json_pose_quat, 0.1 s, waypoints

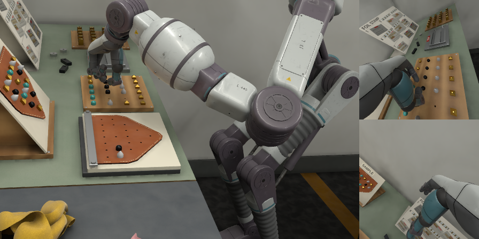R 773 -187 1200, 0 0 -100, 100 0 0, 119, tips 21 -14 152, 30 130 154, 6 130 155. L 633 41 820, -2 5 -100, -38 92 5, 7, tips 24 -38 133, 26 -78 135, 9 -54 93. Camera 1036 1355 1357, -40 -81 -42, -91 41 8
{"right": {"position": [0.773, -0.187, 1.200], "rotation": [0.001, 0.707, 0.707, 0.001], "gripper": 0.119, "thumb": [0.021, -0.014, 0.152], "index": [0.030, 0.130, 0.154], "middle": [0.006, 0.130, 0.155]}, "left": {"position": [0.633, 0.041, 0.820], "rotation": [0.005, 0.196, -0.980, -0.026], "gripper": 0.007, "thumb": [0.024, -0.038, 0.133], "index": [0.026, -0.078, 0.135], "middle": [0.009, -0.054, 0.093]}}

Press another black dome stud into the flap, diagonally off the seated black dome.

{"right": {"position": [0.773, -0.186, 1.200], "rotation": [0.000, 0.707, 0.707, 0.000]}, "left": {"position": [0.633, 0.041, 0.814], "rotation": [0.002, 0.196, -0.980, -0.023], "gripper": 0.008, "index": [0.026, -0.077, 0.135], "middle": [0.009, -0.054, 0.092]}}
